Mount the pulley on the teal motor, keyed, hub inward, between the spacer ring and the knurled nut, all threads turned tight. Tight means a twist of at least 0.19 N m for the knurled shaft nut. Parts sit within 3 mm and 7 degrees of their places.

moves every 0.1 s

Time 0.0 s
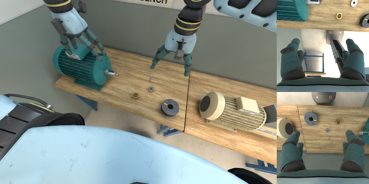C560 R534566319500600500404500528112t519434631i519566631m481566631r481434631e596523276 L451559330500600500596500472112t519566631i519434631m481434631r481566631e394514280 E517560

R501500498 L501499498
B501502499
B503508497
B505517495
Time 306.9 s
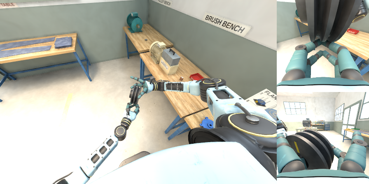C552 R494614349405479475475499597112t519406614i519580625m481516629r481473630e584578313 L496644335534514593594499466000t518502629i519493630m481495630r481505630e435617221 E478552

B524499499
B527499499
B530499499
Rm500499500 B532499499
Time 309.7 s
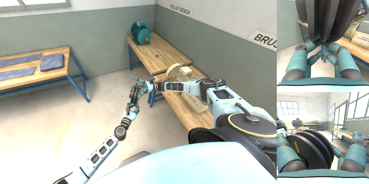C552 R494614349405479475475500597112t519406614i519580625m481516630r481473630e585578311 L497644335534514593594499466000t518502629i519493630m481495630r481505630e437617219 E478552

B564498498
B564498497
B563498497
B562498498
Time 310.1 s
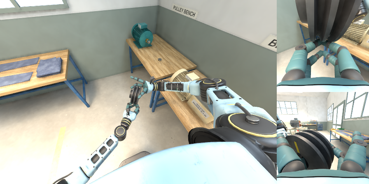C552 R494614349405479475475500597112t519406614i519580625m481516630r481473630e585578311 L497644335534514593594499466000t518502629i519493630m481495630r481505630e436617219 E478552

B561498498
B560497498
B559497498
B557498498
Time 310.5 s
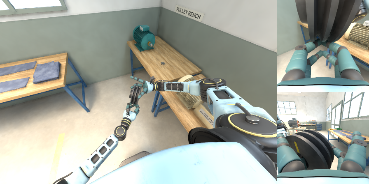C552 R494614349405479475475499597112t519406614i519580625m481516630r481473630e585578311 L497644335534514593594499466000t518502629i519493630m481495630r481505630e436617219 E478552

B556498497
B555498497
B554498498
B552499499
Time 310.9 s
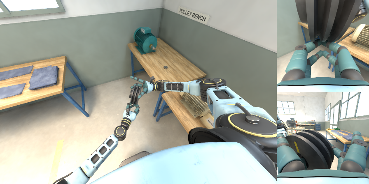C552 R494614349405479475475499597112t519406614i519580625m481516630r481473630e585578311 L497644335534514593594499466000t518502629i519493630m481495630r481505630e436617219 E478552

B550498498
B547498498
B545498498
B543499499
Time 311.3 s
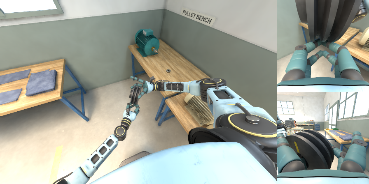C552 R494614349405479475475499597112t519406614i519580625m481516630r481473630e585578311 L497644335534514593594499466000t518502629i519493630m481495630r481505630e436617219 E478552

B542499499
B539499499
B537498498
B534498498
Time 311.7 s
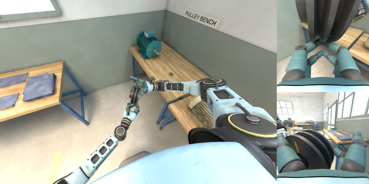C552 R494614349405479475475500597112t519406614i519580625m481516630r481473630e585578312 L497644335534514593594499466000t518502629i519493630m481495630r481505630e436617220 E478552

B532499499
B529499499
B526499499
B523499499
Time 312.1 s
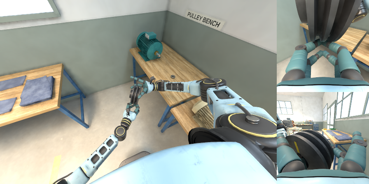C552 R494614349405479475475500597112t519406614i519580625m481516630r481473630e585578312 L497644335534514593594499466000t518502629i519493630m481495630r481505630e436617220 E478552

B520500499
B517499499
B515499500
B512500500
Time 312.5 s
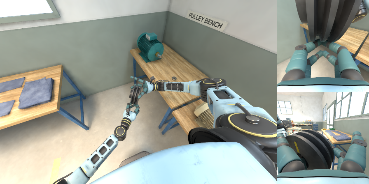C552 R494614349405479475475499597112t519406614i519580625m481516630r481473630e585578313 L497644335534514593594499466000t518502629i519493630m481495630r481505630e436617221 E478552

B509500500
B506500499
hold
B503500499
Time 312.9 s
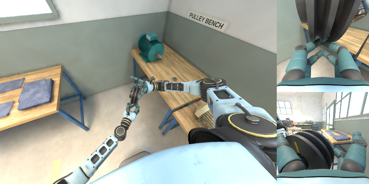C552 R494614349405479475475500597112t519406614i519580625m481516630r481473630e585578314 L497644335534514593594499466000t518502629i519493630m481495630r481505630e435617221 E478552

B507501497
B514502493
B520502489
B527503487
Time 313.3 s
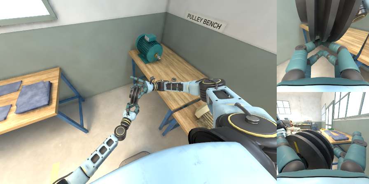C552 R493614350405479475475499597112t519406613i519580625m481516630r481473630e584579315 L496644336534514593594500466000t518502629i519493630m481495630r481505630e435617222 E478552

B534504484
B539504481
B544504478
B548505476
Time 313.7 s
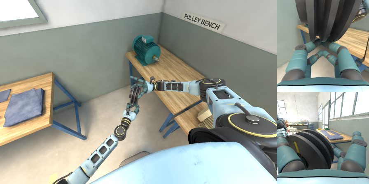C552 R494614349405479475475499597112t519406613i519580625m481516630r481473630e584578313 L497644335534514593594499466000t518502629i519493630m481495630r481505630e436617220 E478552

B552505474
R498495497498501499500 B555505472
B558505471
R498495497 B559506471
